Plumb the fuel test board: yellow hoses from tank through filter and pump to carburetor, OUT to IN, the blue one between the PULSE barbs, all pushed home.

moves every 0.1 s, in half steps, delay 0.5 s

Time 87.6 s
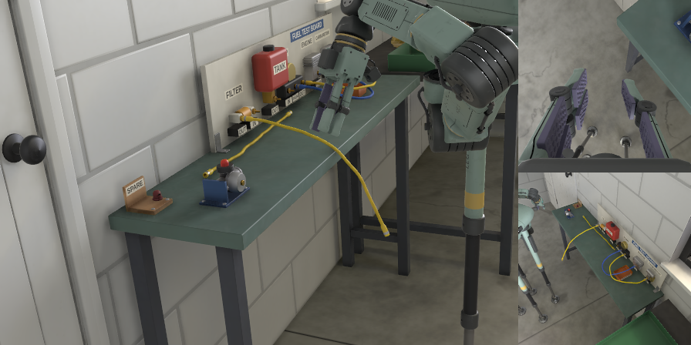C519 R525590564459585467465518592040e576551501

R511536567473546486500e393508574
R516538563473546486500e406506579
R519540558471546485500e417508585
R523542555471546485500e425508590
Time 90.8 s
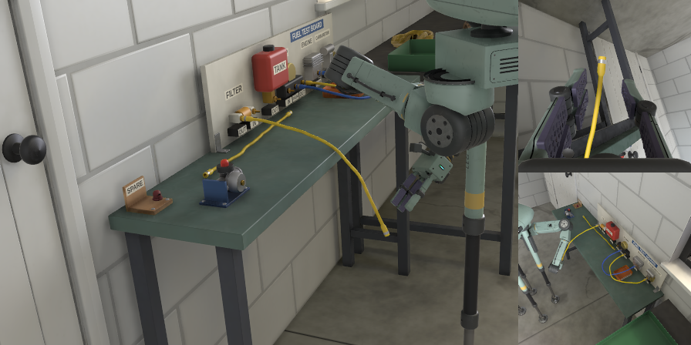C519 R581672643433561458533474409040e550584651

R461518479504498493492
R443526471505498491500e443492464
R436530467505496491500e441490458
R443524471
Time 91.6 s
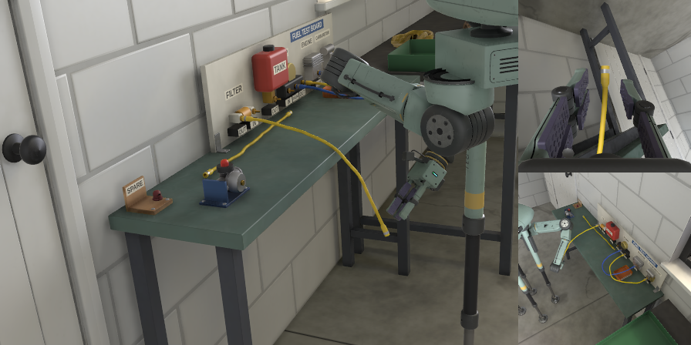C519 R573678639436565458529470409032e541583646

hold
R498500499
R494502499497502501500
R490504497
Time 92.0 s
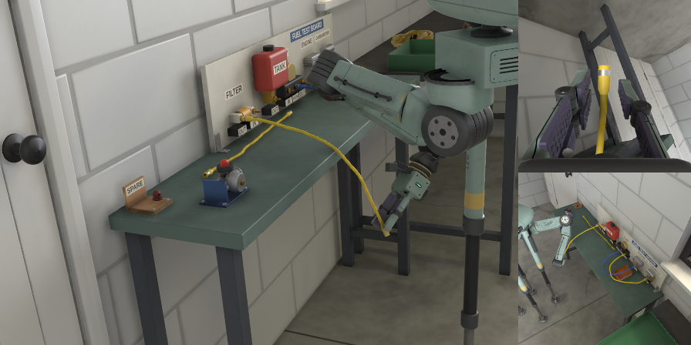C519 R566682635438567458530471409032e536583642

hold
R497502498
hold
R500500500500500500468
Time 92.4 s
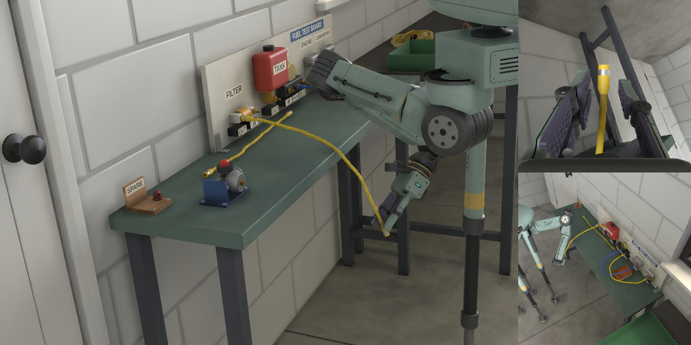C519 R566682635438567458529471409032e536583642

hold
hold
hold
hold
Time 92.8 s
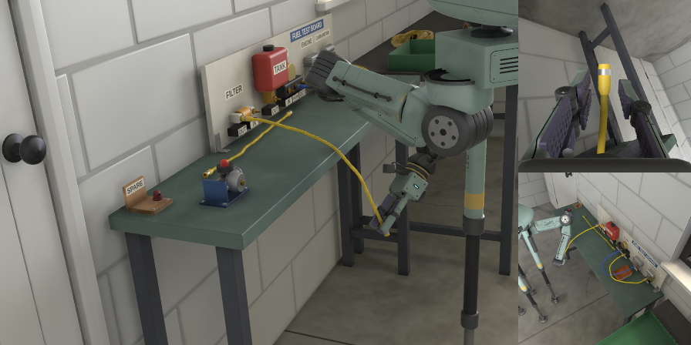C519 R564682635438566458529470409032e536584641

hold
hold
hold
hold
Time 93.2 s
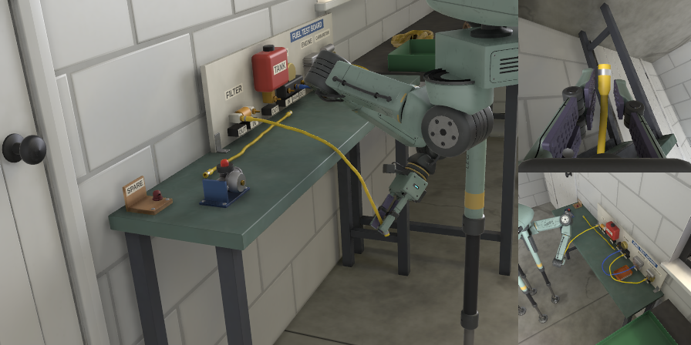C519 R564682635438566458529470409013e536584641

hold
R502484513509496496500
R505464531520492491500e482452471
R508444549532486486500e471434450
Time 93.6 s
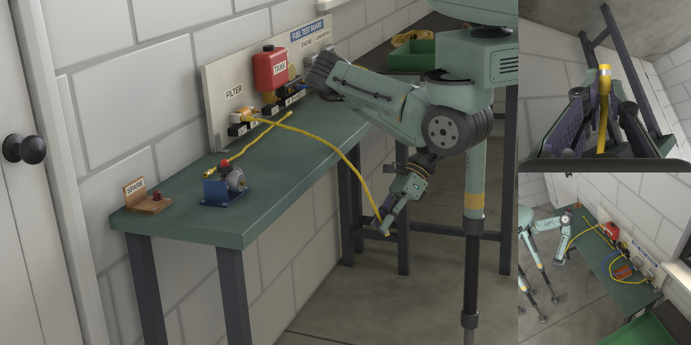C519 R564682635438566458529470409012e536584641

R512430563541482482500e451452429
R511420572546478478500e435480414
R510414573545476475500e438488412
R512414574543476474500e454490424
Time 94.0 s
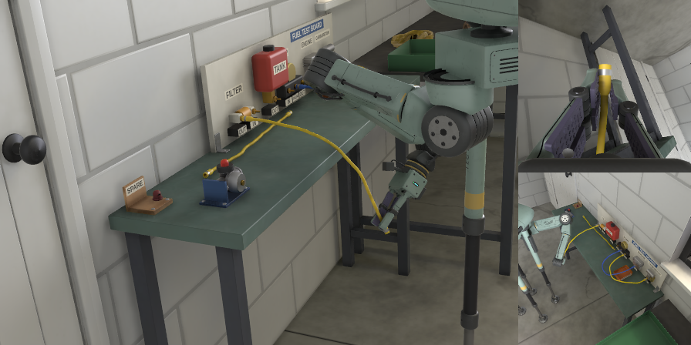C519 R565679638441571461531475408012e534579639

R512414577543474474500e455512431
R511414576542472472500e460520439
R511416576540472468500e470512445
R512414577538472467500e478506454
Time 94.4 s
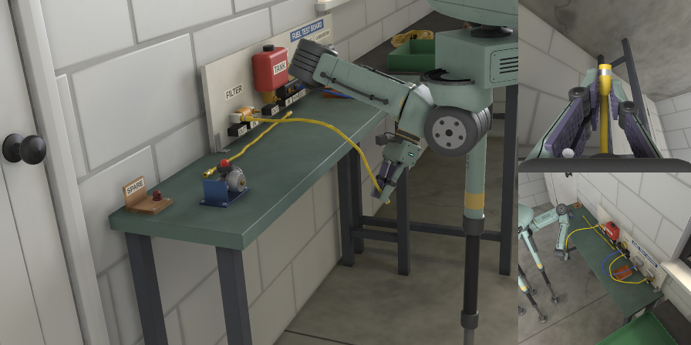C519 R567662652458588479543499410012e523572622

R512414577535470465500e482510464
R509414580533468464500e486512473
R506420580530466465500
R502426583526462469500
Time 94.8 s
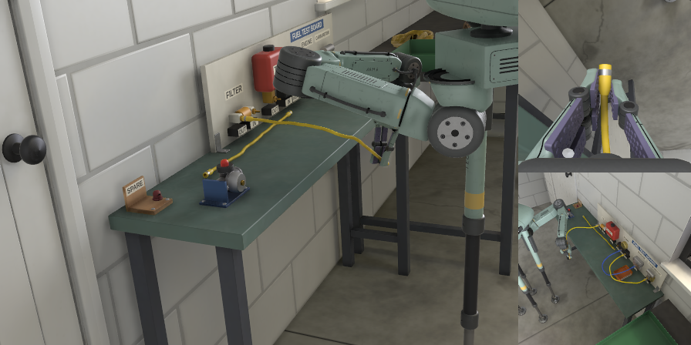C519 R570643668480598502562514423012e515573608

R494432587520456470500
R486444587514450476500e512490523
R476456583509446482500e519478530
R469470579503444488500e526472539
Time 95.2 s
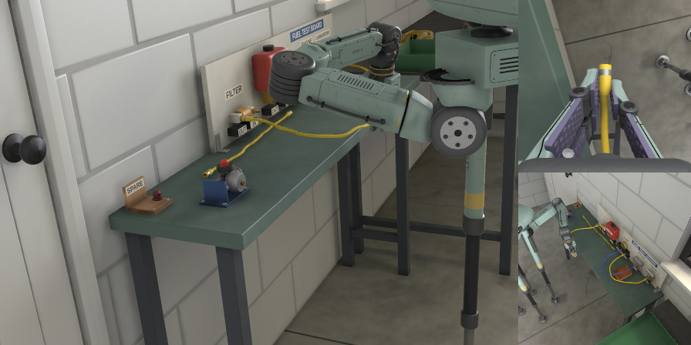C519 R572625685502597524581512443012e512575603

R463486574499444495500e532472544
R457498568496444500500e537476552
R457502565493442503500e538498562
R458504563496442507500e539502563
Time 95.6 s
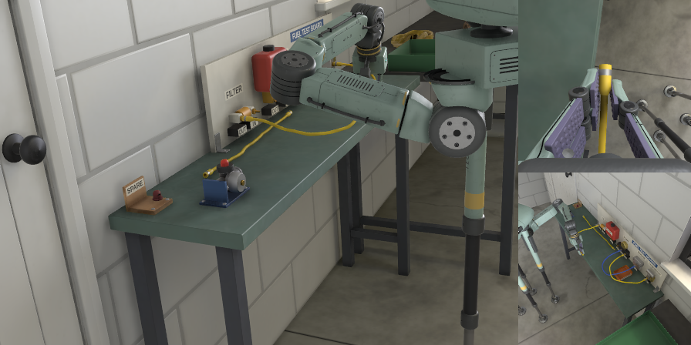C519 R569612703508593536597500477012e514574608

R457504565498442508500e547494563
R455502564500442507500e550488557
R455504564502442508500e555490556
R454506561506444510500
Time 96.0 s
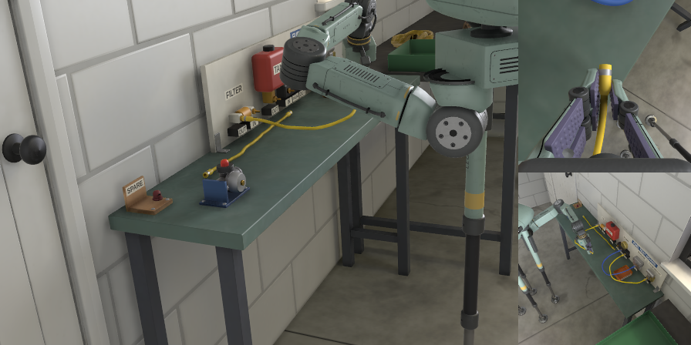C519 R560610718496594534598498518012e521570619

R450508556508444510500
R438518545510448511500
R430528531510454511500
R439530517508464510500
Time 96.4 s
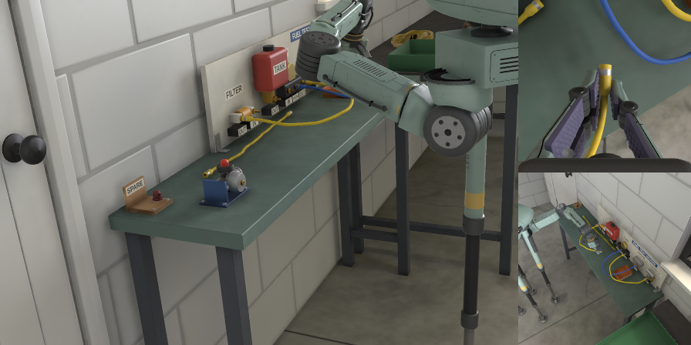C519 R551611732479594528582502558012e532569632

R453522509508474507500e505508508
R474514505
R490504501501496503500
hold
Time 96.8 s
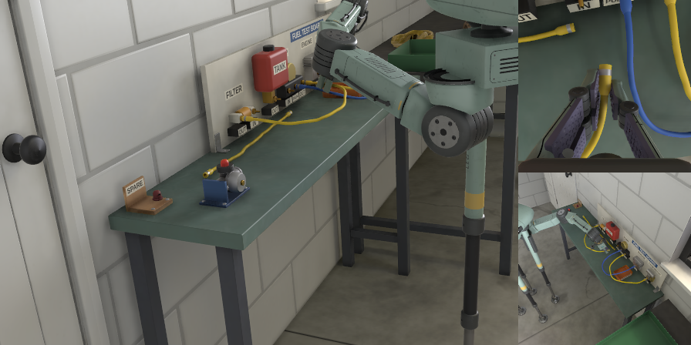C519 R538614742463590522554501584012e540572641

hold
R484500507500498500500
R468500514502496501500
R466502517
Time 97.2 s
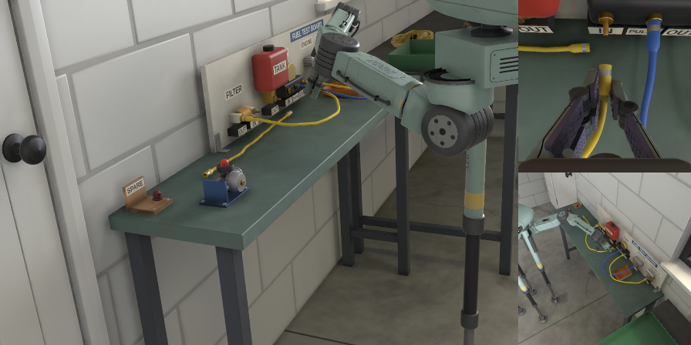C519 R532618743458588521544500590012e541573642

R473500514
R477498512
R479498511
R487500506
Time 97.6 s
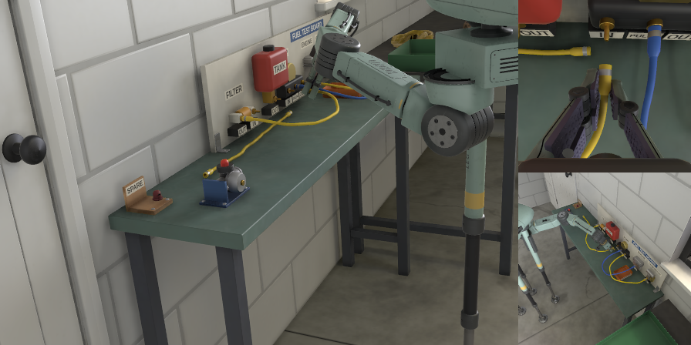C519 R528617745457588520543500590012e542574643

hold
hold
R487500506
R478500510
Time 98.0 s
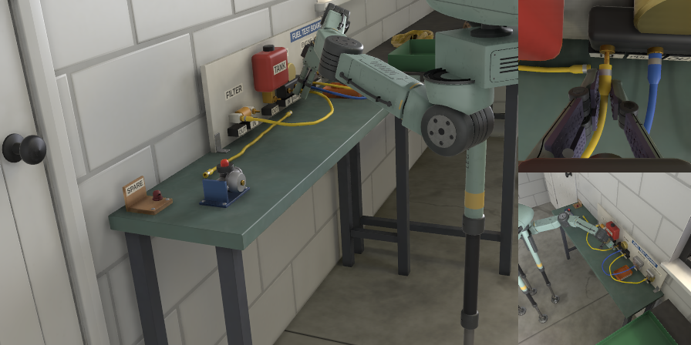C519 R523617748457588521543500590012e544576646

R474500512
R471500513
R472500511
hold
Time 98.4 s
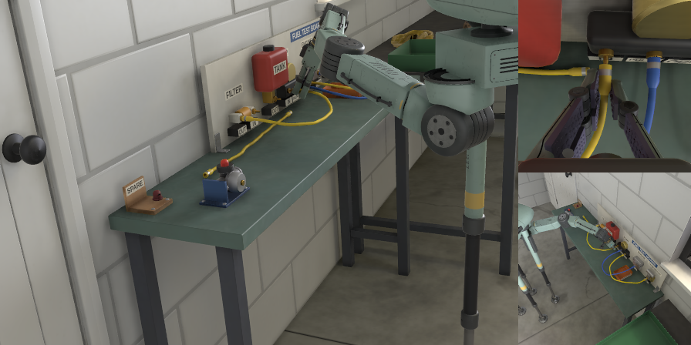C519 R523617748457588520543500590012e545576646

R485500505
R495500501
R501500498502500504500
R506500494
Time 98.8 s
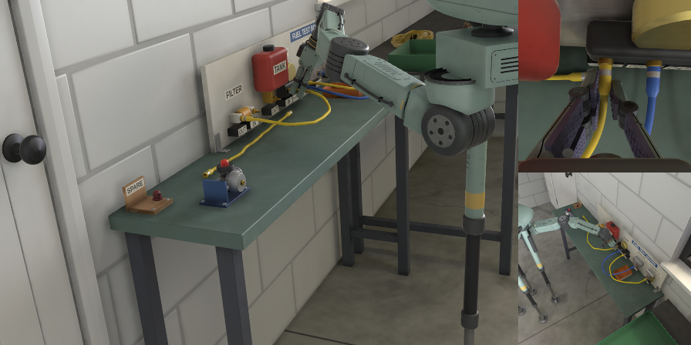C519 R521617749458589519542500591012e547577648

hold
hold
R508500495498498499520
hold
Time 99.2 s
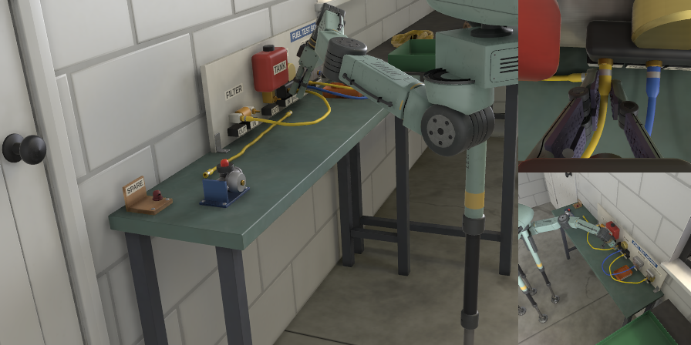C519 R521618749457588520542500591012e546577647

R504498498
R500500500500500500500
R500500500
hold
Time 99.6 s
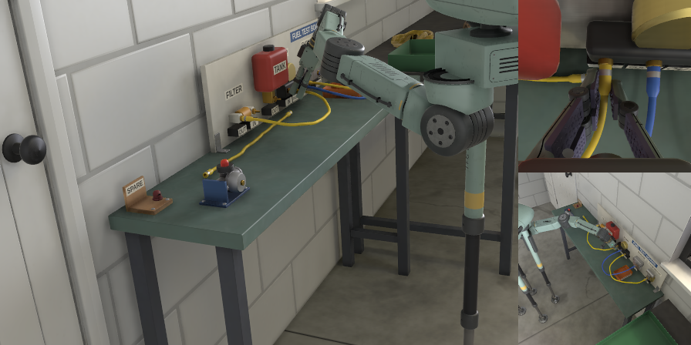C519 R521618749456588521543500590015e545577646

R503496499
R513482494e501482494
R524462484501498498500
R525448459506494494500
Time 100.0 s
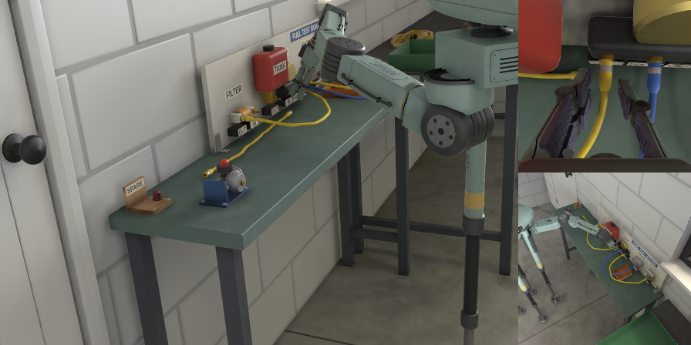C519 R522618748456588521542500591032e545576646

R518444434510486487500
R500454407513478482500
R486466391517472475500e405494397
R475472382518468474500e407504386
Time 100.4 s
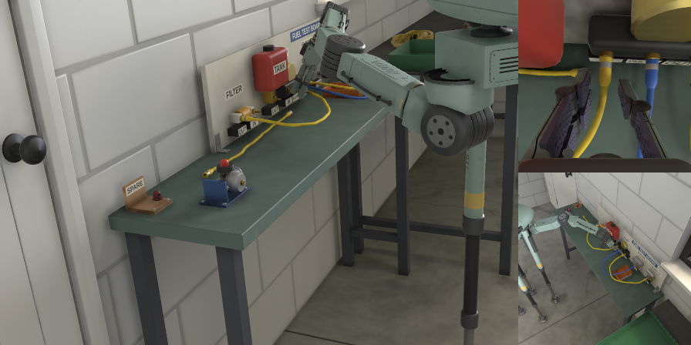C519 R525613747456588521542500591032e544573645

R470476382517466475500e422500384
R467478383513466478500e437498386
R464484385511466478500e451502391
R456490386508462479500e460506395
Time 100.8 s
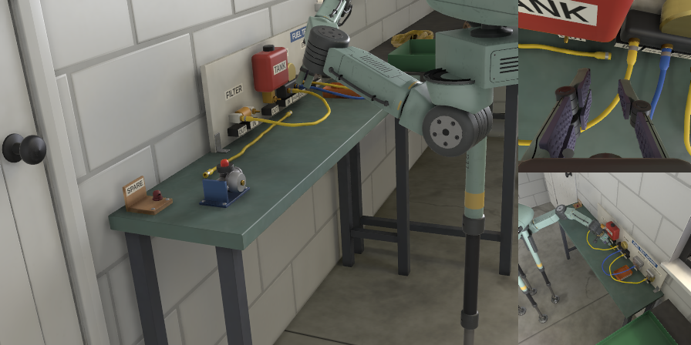C519 R526604729464590524528486595032e529567628

R453494388506462482500e470504398
R449496390503462488500
R443498389502460489500
R440502394501460491500
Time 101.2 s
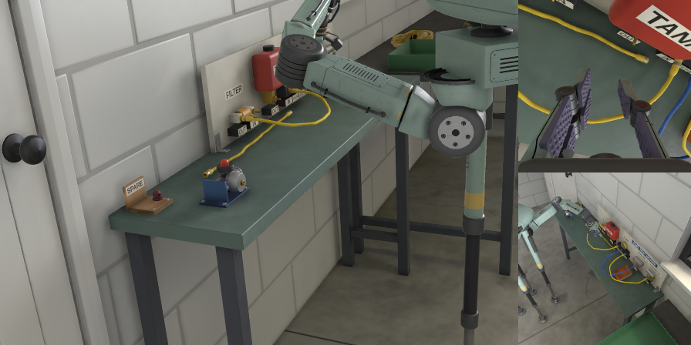C519 R519599704472592527501472596032e515568603

R437506395498460492500e498500410
R432512399496460491500e505492417
R426516402495460488500e506498427
R421522414492462486500e505504449
